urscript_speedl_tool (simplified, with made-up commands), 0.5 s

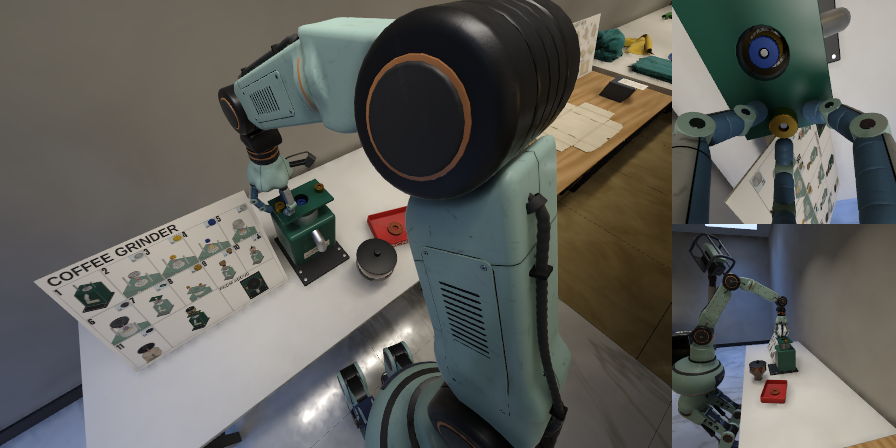R -140 458 400, 1 100 1, -20 1 -98, 34, tips 0 -25 147, 22 13 147, -21 12 146. Base. Head -22 53. Camera 1452, 0 80 60, 100 0 0

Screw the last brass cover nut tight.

speedl(in_tool([0.000, 0.000, 0.000, -0.01, -0.01, -1.37]), a=5)
rq_move(193)
set_thumb([0.000, 0.000, 0.000])
set_index([0.000, 0.000, 0.000])
set_middle([0.000, 0.000, 0.000])
set_base([0.000, 0.000, 0.000])
set_head([0.00, 0.00])
